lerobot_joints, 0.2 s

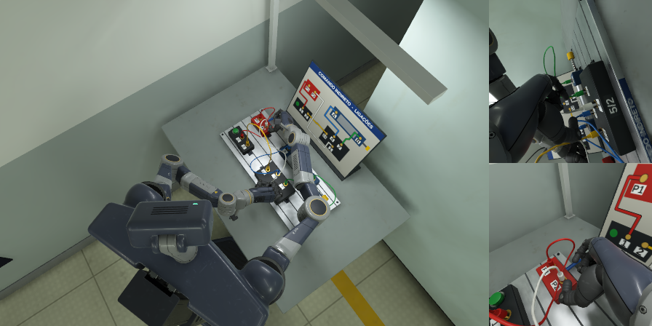R joints 2 74 -84 36 105 -31 19, 687 116 92, -13 66 -74, 98 20 0, 21, tips 17 22 107, 17 73 107, 6 44 74, -10 40 66, -22 40 58. L joints 31 45 -106 118 -17 -66 -3, 438 -37 102, 86 16 -48, -18 98 0, 21, tips 16 -22 107, 17 -73 107, 7 -43 72, -10 -40 62, -22 -39 56. Torso joints 594. Base. Camera 40 -230 1382, 30 24 -92, 54 -84 -4
{"right_j1.pos": 1.6, "right_j2.pos": 74.1, "right_j3.pos": -83.8, "right_j4.pos": 35.7, "right_j5.pos": 105.4, "right_j6.pos": -31.4, "right_j7.pos": 19.3, "right_grip.pos": 22, "right_thumb_x.pos": 16.9, "right_thumb_y.pos": 21.8, "right_thumb_z.pos": 106.6, "right_index_x.pos": 16.5, "right_index_y.pos": 72.6, "right_index_z.pos": 107.5, "right_middle_x.pos": 6.5, "right_middle_y.pos": 43.9, "right_middle_z.pos": 74.4, "right_ring_x.pos": -10.1, "right_ring_y.pos": 40.4, "right_ring_z.pos": 65.8, "right_little_x.pos": -21.8, "right_little_y.pos": 39.6, "right_little_z.pos": 58.4, "left_j1.pos": 30.6, "left_j2.pos": 45.4, "left_j3.pos": -106.3, "left_j4.pos": 117.5, "left_j5.pos": -17.0, "left_j6.pos": -66.1, "left_j7.pos": -2.9, "left_grip.pos": 22, "left_thumb_x.pos": 15.8, "left_thumb_y.pos": -21.7, "left_thumb_z.pos": 106.8, "left_index_x.pos": 16.6, "left_index_y.pos": -72.7, "left_index_z.pos": 107.4, "left_middle_x.pos": 6.7, "left_middle_y.pos": -42.9, "left_middle_z.pos": 72.0, "left_ring_x.pos": -9.7, "left_ring_y.pos": -40.3, "left_ring_z.pos": 62.4, "left_little_x.pos": -21.5, "left_little_y.pos": -38.9, "left_little_z.pos": 56.3, "t1.pos": 593.6, "forward.pos": 0.0, "left.pos": 0.0, "turn_left.pos": 0.0}

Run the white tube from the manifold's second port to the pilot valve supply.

{"right_j1.pos": 5.9, "right_j2.pos": 79.7, "right_j3.pos": -87.5, "right_j4.pos": 42.0, "right_j5.pos": 106.7, "right_j6.pos": -33.7, "right_j7.pos": 24.5, "right_grip.pos": 23, "right_thumb_x.pos": 16.8, "right_thumb_y.pos": 21.8, "right_thumb_z.pos": 106.5, "right_index_x.pos": 16.1, "right_index_y.pos": 72.6, "right_index_z.pos": 107.5, "right_middle_x.pos": 6.5, "right_middle_y.pos": 43.9, "right_middle_z.pos": 74.5, "right_ring_x.pos": -10.2, "right_ring_y.pos": 40.2, "right_ring_z.pos": 65.3, "right_little_x.pos": -21.5, "right_little_y.pos": 39.6, "right_little_z.pos": 58.5, "left_j1.pos": 25.2, "left_j2.pos": 47.9, "left_j3.pos": -98.4, "left_j4.pos": 123.0, "left_j5.pos": -10.6, "left_j6.pos": -74.3, "left_j7.pos": -7.2, "left_grip.pos": 23, "left_thumb_x.pos": 16.5, "left_thumb_y.pos": -21.8, "left_thumb_z.pos": 105.8, "left_index_x.pos": 16.0, "left_index_y.pos": -72.9, "left_index_z.pos": 107.4, "left_middle_x.pos": 6.6, "left_middle_y.pos": -43.4, "left_middle_z.pos": 73.7, "left_ring_x.pos": -9.8, "left_ring_y.pos": -40.7, "left_ring_z.pos": 64.7, "left_little_x.pos": -20.9, "left_little_y.pos": -39.0, "left_little_z.pos": 58.7, "t1.pos": 592.4, "forward.pos": 0.1, "left.pos": 0.1, "turn_left.pos": 0.0}
